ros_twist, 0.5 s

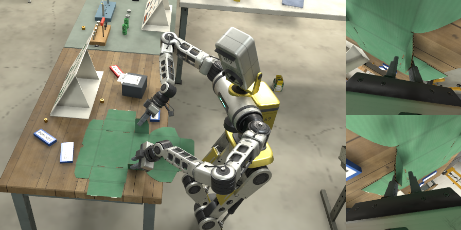R 437 -166 917, 63 9 -77, 29 90 34, 27. L 519 89 917, 46 -44 -77, 28 90 -34, 28. Base. Camera 759 1251 2199, -25 -72 -65, -96 26 7

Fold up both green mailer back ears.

right_twist: {linear: {x: 0.003, y: 0.009, z: -0.049}, angular: {x: 0.00, y: 0.00, z: 0.00}}
right_gripper: {position: 0.020}
left_twist: {linear: {x: -0.003, y: -0.008, z: -0.050}, angular: {x: 0.00, y: 0.00, z: -0.01}}
left_gripper: {position: 0.020}
cmd_vel: {linear: {x: 0.000, y: 0.000}, angular: {z: 0.000}}
